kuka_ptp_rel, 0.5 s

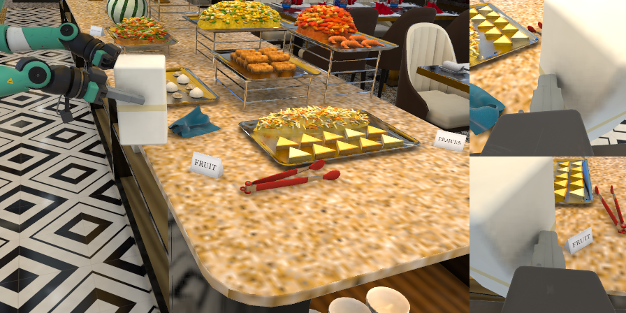R joints -30 -32 128 -8 -28 18, 294 -44 987, 83 42 -37, 38 -91 -16, 0. L joints 0 -35 129 43 -37 -37, 295 101 987, 83 -41 -37, -37 -91 17, 0. Torso joints 525. Base. Camera 398 -1085 1359, 12 89 -45, 99 -11 5

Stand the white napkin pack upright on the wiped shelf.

R: PTP_REL {A1 0.15, A2 0.01, A3 0.00, A4 0.31, A5 0.00, A6 -0.34}
R: GRIP(0.3)
L: PTP_REL {A1 -0.10, A2 0.04, A3 -0.02, A4 -0.09, A5 0.06, A6 0.11}
L: GRIP(0.3)
SET_base({forward -19.1, left -0.2, turn_left 3.21})
